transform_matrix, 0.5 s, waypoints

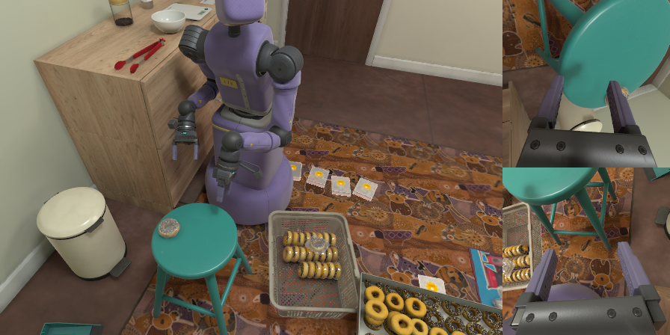R 326 -104 482, 71 35 -62, 34 -93 -13, 68. L 422 106 487, 42 2 -91, 90 9 42, 49. Camera 978 451 1252, -65 -29 -70, -43 90 2
right matrix: 0.619 0.344 0.706 0.326 0.122 -0.930 0.347 -0.104 0.776 -0.128 -0.617 0.482; gripper: 0.068
left matrix: -0.094 0.905 0.416 0.422 0.995 0.092 0.023 0.106 -0.017 0.416 -0.909 0.487; gripper: 0.049

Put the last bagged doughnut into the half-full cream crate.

right matrix: 0.619 0.345 0.706 0.326 0.122 -0.930 0.347 -0.104 0.776 -0.129 -0.617 0.482
left matrix: 0.344 0.838 0.424 0.534 0.939 -0.311 -0.149 -0.014 0.007 0.449 -0.893 0.491
